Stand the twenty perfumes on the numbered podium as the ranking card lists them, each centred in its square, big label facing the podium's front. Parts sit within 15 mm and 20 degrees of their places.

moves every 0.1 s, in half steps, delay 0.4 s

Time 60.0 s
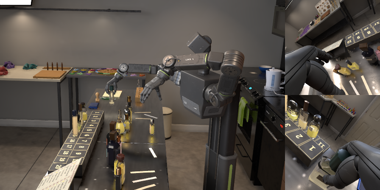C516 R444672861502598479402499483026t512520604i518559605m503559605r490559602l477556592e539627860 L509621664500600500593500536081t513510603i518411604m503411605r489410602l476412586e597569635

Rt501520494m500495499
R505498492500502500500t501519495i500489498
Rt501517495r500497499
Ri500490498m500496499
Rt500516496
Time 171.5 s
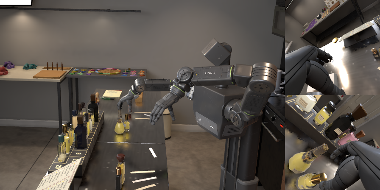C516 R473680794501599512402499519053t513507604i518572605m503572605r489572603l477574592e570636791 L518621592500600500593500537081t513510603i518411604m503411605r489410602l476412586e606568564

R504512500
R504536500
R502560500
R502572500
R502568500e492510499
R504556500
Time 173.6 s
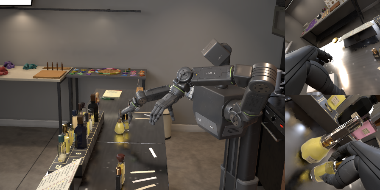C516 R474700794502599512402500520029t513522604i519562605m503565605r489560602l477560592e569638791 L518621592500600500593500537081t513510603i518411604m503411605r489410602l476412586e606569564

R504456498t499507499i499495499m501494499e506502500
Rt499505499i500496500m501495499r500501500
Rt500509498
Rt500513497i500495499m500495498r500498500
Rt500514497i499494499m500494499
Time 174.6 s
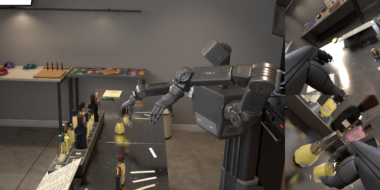C516 R474689794502599512402500520032t513518604i518561605m503564605r489557602l477558592e571637791 L518621592500600500593500537081t513510603i518411604m503411605r489410602l476412586e606569564

R490364479e470480502
R477372461
R464394438
R448428415500502500500
R437468398t500517496i499492499
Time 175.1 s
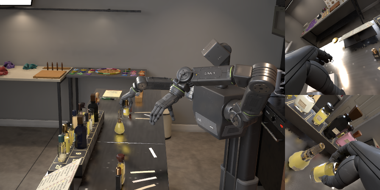C516 R474673794502599512402500520031t513518604i518561605m503564605r489557602l477558592e571635792 L518621592500600500593500537081t513510603i518411604m503411605r489410602l476412586e606569564

R430496389502504500500
R430512385
R430516383t499514496i499493498r501499500
R430516383500502502500t499512498i499494499m500494499
R430514383t499510498i499496499
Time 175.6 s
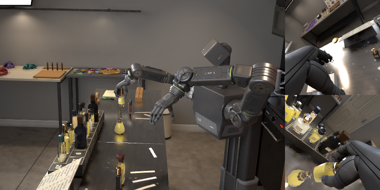C516 R465653780502599512402500521031t513518604i518561605m503564605r489557602l477558592e557629791 L518621592500600500593500537081t513510603i518411604m503411605r489410602l476412586e606569564

R432514383500504500500t500512497i500495499
R441516378
R453516371500504500500t500511498i500496499m501495498e411478432
R469514366t500514497i499494499m501494498e419472430
R482512363t500516496i499493498e425466425
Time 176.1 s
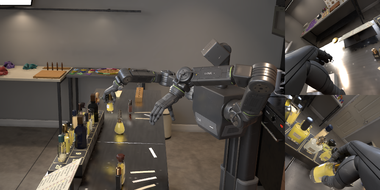C516 R449656756503599512403500523032t513518604i517561605m503563606r490557602l477558592e535623784 L518621592500600500593500537081t513510603i518411604m503411605r489410602l476412586e607569564

R492512362500502502500t501519495i499492498m500493498r500498499e430456419
R496514362m500492498e433446408
R498514364500504502500t501521494i500490498l500499500e439440398
R498514364e444440388
R498514364500504500500e449450379
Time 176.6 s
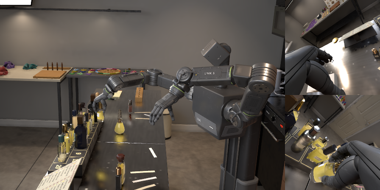C516 R438661728504599512403501525031t513518604i518561605m504563605r490557602l477558592e516617769 L518621592500600500593500537081t513510603i518411604m503411605r489410602l476412586e607569564

R496514362t500519495i499491498e455460371
R485514367500502500500t500518496e461482368
R465514376500502502500t500516496i499492499r500499500e465506366
R437518402t500515497i499493499e471528374
R407526436498502502500t500514497i499494499m501493498e476552381
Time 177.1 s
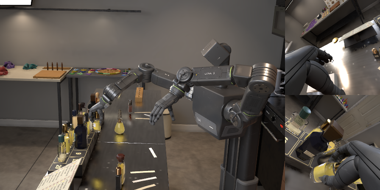C516 R437665698504599513404500527031t513519604i518561605m503564605r490557602l477557592e503606748 L518621592500600500593500537081t513510603i518411604m503411605r489410602l476412586e607569564

R402540471t500512498i499495499e481566397
R419556494t499510498i500496499m501494498e487576423
R452564503t499509498
R478560508500500502500t499508499i500497500m500495499
R492548507t500511498
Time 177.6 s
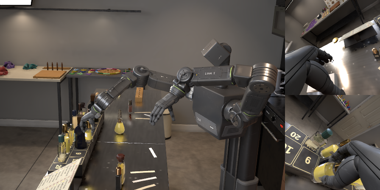C516 R427669674504599513404500529031t513518604i518561605m503563605r489557602l477557592e495607720 L518621592500600500593500537081t513510603i518411604m503411605r489410602l476412586e607569564

R500536506t500514497i499495499m500494499
R502524504t500507499i500497499m500497499
R502514504t500499500i500500499m500499500r500499500
Rt500498500i500501500m500501500r500501500l500501500
R504502502t500498500i500502500m500502500r500502500l500502500
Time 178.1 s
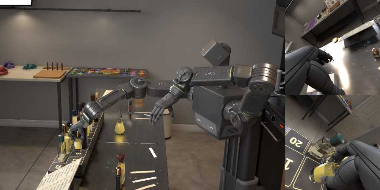C516 R416681673504599513404500529032t513517605i518561606m503563605r489557602l477557592e494619709 L518621592500600500593500537081t513510603i518411604m503411605r489410602l476412586e607569564

Rt500498500i500503501m500502500r500503500l500503500
Rt500497500i500503500m501503500r500503500l500504500
Rt500492500i500507500m500507500r500512500l500512500
Rm500505500
Rt500496500m500502500
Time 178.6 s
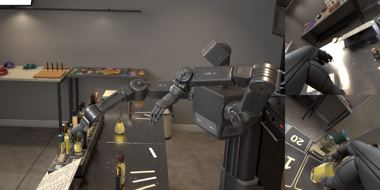C516 R416684673504599513404500529035t513515605i518562605m503565606r489558602l477558592e494621709 L518621592500600500593500537081t513510603i518411604m503411605r489410602l476412586e607569564

Rl500503499
R502498504
R502498506
Rl500501500
hold
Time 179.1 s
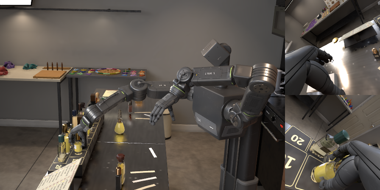C516 R416685673504599513404500529050t513508605i518570605m503571606r489570602l477571592e494621709 L518621592500600500593500537081t513510603i518411604m503411605r489410602l476412586e607569564

R504498502
hold
R504494502t500499500i500502500m500502500r500502500l500501500
R502470502
R502440502
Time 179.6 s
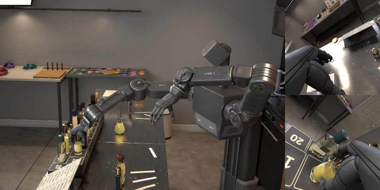C516 R416685673504599513404500529050t513508605i518570605m503571606r489571602l477573592e494621709 L518621592500600500593500537081t513510603i518411604m503411605r489410602l476412586e607569564

R504404502
R510386497e507442508
R531392482494498500500e507438518
R557414462488494503500e508440530
R584456444480492503500e509456545
R600490433474488506500e507472548
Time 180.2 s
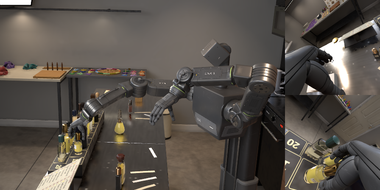C516 R416674673503599513404500529052t512507605i518572605m503572606r489573602l477574592e494617711 L518621592500600500593500537081t513510603i518411604m503411605r489410602l476412586e607569564

R607514426470488506500
R611524424468486506500
R611528424466486506500
R613528424466486506500e499508516
R611528424466486506500
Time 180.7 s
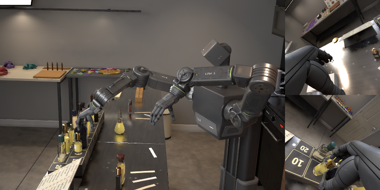C516 R430661663500600501403499524052t513507605i518572605m503572606r489573602l477574592e496605719 L518621592500600500593500537081t513510603i518411604m503411605r489410602l476412586e607569564

R613528422468486506500
R613528422468486506500
R609528424470486506500e492524476
R594524435476488504500e494520468
R575518449484492501500
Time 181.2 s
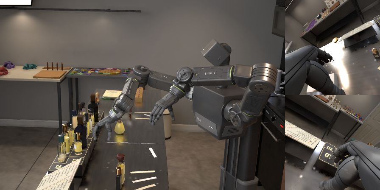C516 R453667646495597478401498515052t513507605i518572605m503572606r489573602l477574592e496606724 L518621592500600500593500537081t513510603i518411604m503411605r489410602l476412586e607569564

R546510469
hold
hold
hold
hold
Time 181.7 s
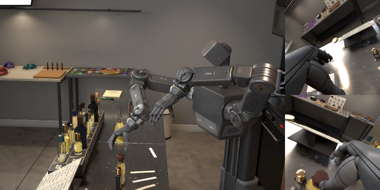C516 R472672631494592461400496507052t513507605i518572605m503572606r489573602l477574592e495610720 L518621592500600500593500537081t513510603i518411604m503411605r489410602l476412586e607569564

hold
hold
R500500502
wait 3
R502530502
R502560502
R502584502e493550486
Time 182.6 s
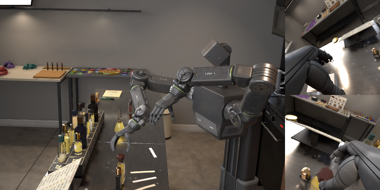C516 R474672630494591460400497507052t513507605i518572605m503572606r489573602l477574592e495611718 L518621592500600500593500537081t513510603i518411604m503411605r489410602l476412586e607569564

R500586502e495550484
R502576502e497546484
R502562502t500502500i500498500m500497500r500497500l500497500e497540488
R504544502t500507500i500492500m500491500r500492500l500491500e497530492
R502528504t500511500i500488500m500488500r500488500l500488500e500518494
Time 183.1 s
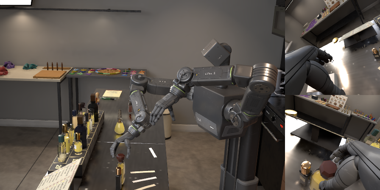C516 R474682630494592460400497507052t513507605i518572605m503572606r489573602l477574592e494616717 L518621592500600500593500537081t513510603i518411604m503411605r489410602l476412586e607569564

R502516502t500511500i500490500m500492500r500490500l500496500e500510496
Rt500504500m500494500r500495500l500496500e500504498
Rt501508498i499494499m500497499r500495500l500495500
R502500502t503530489i499483495m500492497r500496500l500494500
Rt506545476i499474490m500487494
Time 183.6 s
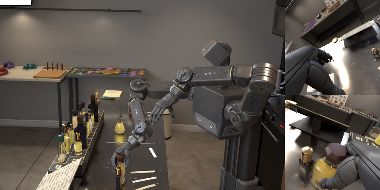C516 R474694630494591460400497507035t513515605i518563606m503563606r489563602l477563592e493623715 L518621592500600500593500537081t513510603i518411604m503411605r489410602l476412586e607569564

Rt505543478
Rt504540480i499473490m501485495r501493498l500497500
R502496502t503535485i499476493m501486496
R500486502t502528489i500480494m501489497r501495498
R500472506t500521494i500485497m500492498r500497499
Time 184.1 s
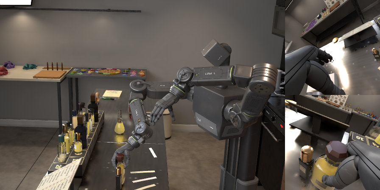C516 R474694630494591460400497507029t514520604i518562605m503561605r489558603l476558592e493624714 L518621592500600500593500537081t513510603i518411604m503411605r489410602l476412586e607569564

R497450518t499514497i500488498m500494499r500498500
R495436538t498511498i500491499m500495499r500499500e503458546
R487440573498498500500t499509498i500493499m500496499e509458578
R479452606t500508499i500495499m500498499e518464607
R475468628500496500500t501506499i500496499e527480632
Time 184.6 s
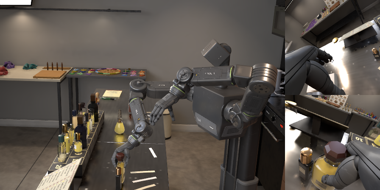C516 R473692630494592460400497507030t513518604i518561606m503560606r489556602l476555592e493623715 L518621592500600500593500537081t513510603i518411604m503411605r489410602l476412586e607569564

R471476636500496500500t501506499e540486640
R472482638500496500500t501510498e549494633
R471482636500496500500t502514497i499493498m500497499e561498632
R471480636500496500500t502520495i499490497m500495498e571504625
R473482636500496500500t503523494i499487497m500494498r500498499e581520621
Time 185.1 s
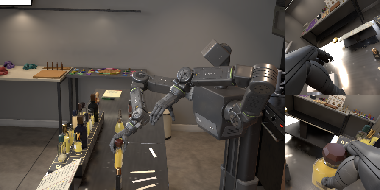C516 R469681649494591459400496505032t512515605i518560606m503560605r489557602l476555592e496615733 L518621592500600500593500537081t513510603i518411604m503411605r489410602l476412586e607569564

R473480636500496500500t503525493i500486497m501493498r500497499e588526612
R473480636502496500500t503526492i500485496
R471480634500496500500t502525493
R471480634500496500500t502522494i499487496r500498500
R471482634500496502500t501519495i499489497m500494498
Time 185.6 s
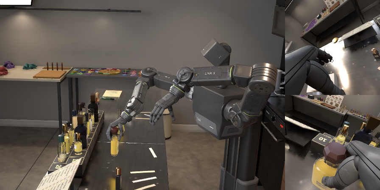C516 R462678681496591459400497502030t512517604i517560606m503560605r489556602l476555592e514617767 L518621592500600500593500537081t513510603i518411604m503411605r489410602l476412586e607568564

R473480632502496502500t501516496i500491498m500495499
R478484614t501514497m500496499
R482486589i500492498
R490490553500498500500
Rt501516497i499491498
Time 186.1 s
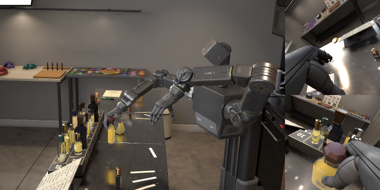C516 R456674707497591459400496499030t512517604i517560605m504559605r489556602l476555592e529622781 L518621592500600500593500537081t513510603i518411604m503411605r489410602l476412586e607568564

Rt501518496i499490498m500495499
Rt502520495i500489497
hold
Rt501518496i500489498m500495498
Rt501517496i499490498
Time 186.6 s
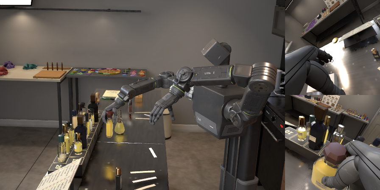C516 R453673722498591459400497497031t512516605i518560605m503560606r489556602l476555592e538625785 L518621592500600500593500537081t513510603i518411604m503411605r489410602l476412586e607568564

R504496498
hold
Rt501516497
R504496498
hold
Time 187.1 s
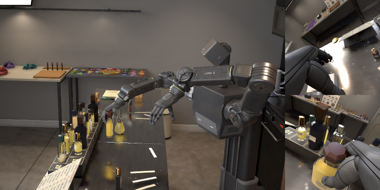C516 R453673722498591459400497497030t512517605i518560606m503560605r489556602l476555592e538625785 L518621592500600500593500537081t513510603i518411604m503411605r489410602l476412586e607568564

hold
B499498500
B498491500
R504496500t501515497i500491498m500496499 B495480500
B492469500
B490460500
